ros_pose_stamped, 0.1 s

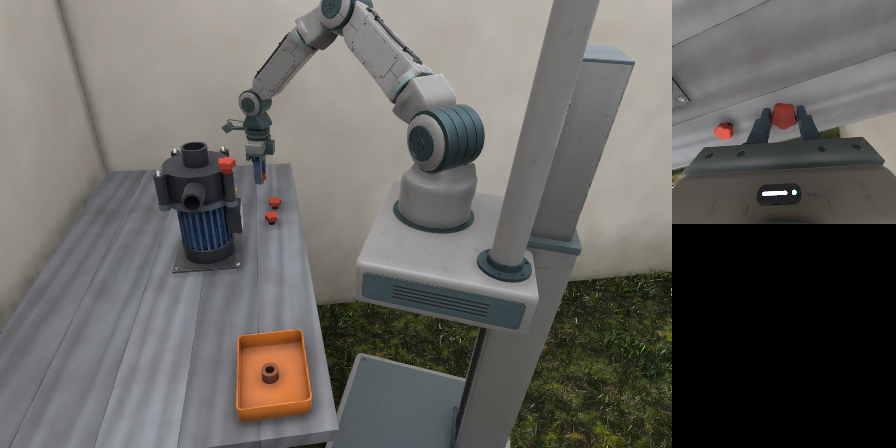R 579 -252 837, 1 1 -100, 21 -98 -1, 36. Base. Camera 33 814 1401, 24 -82 -52, -96 -29 2
pose: {position: {x: 0.5786, y: -0.2520, z: 0.8367}, orientation: {x: -0.994, y: -0.105, z: -0.003, w: 0.004}}
gripper: {position: 0.0364}
base: {forward: 0.0000, left: 0.0000, turn_left: 0.000}

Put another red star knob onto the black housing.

pose: {position: {x: 0.5811, y: -0.2439, z: 0.8976}, orientation: {x: -0.939, y: -0.343, z: -0.002, w: 0.005}}
gripper: {position: 0.0263}
base: {forward: 0.0001, left: 0.0000, turn_left: 0.000}
